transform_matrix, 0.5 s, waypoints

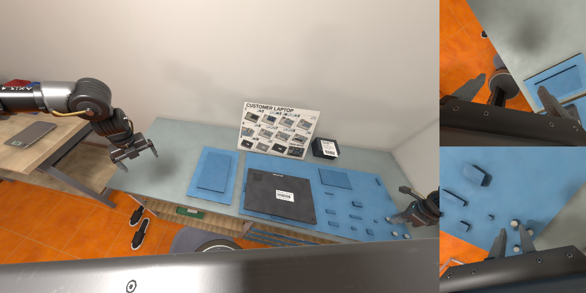R 238 -795 884, 0 0 -100, 50 -87 0, 26. L 455 296 1099, 0 0 -100, 54 -84 0, 110. Base. Camera 115 -4 1593, 63 -3 -78, -5 -100 0
right matrix: 0.868 0.496 0.001 0.238 0.496 -0.868 -0.001 -0.795 0.000 0.002 -1.000 0.884; gripper: 0.026
left matrix: 0.844 0.536 0.001 0.455 0.536 -0.844 -0.004 0.296 -0.002 0.004 -1.000 1.099; gripper: 0.110
base: 0.000 0.000 0.000

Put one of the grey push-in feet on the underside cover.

right matrix: 0.868 0.496 0.001 0.239 0.496 -0.868 -0.002 -0.797 0.000 0.002 -1.000 0.880
